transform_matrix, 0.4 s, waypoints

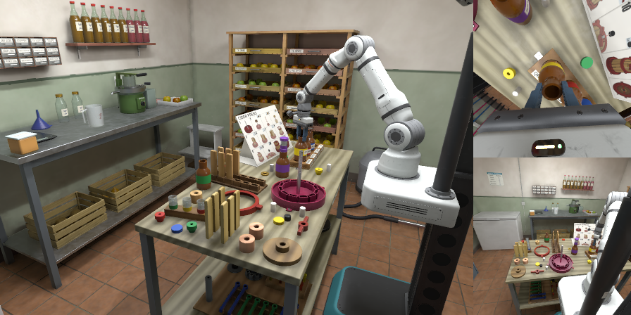R 527 -261 157, 0 0 -100, 82 -57 0, 37. Base. Camera 135 1318 647, 42 -84 -35, -90 -45 0
matrix: 0.572 0.820 0.002 0.527 0.820 -0.572 0.003 -0.261 0.003 0.000 -1.000 0.157; gripper: 0.037
base: 0.000 0.000 0.000

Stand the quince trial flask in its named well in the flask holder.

matrix: 0.572 0.820 0.001 0.527 0.820 -0.572 0.003 -0.261 0.003 -0.001 -1.000 0.134; gripper: 0.030
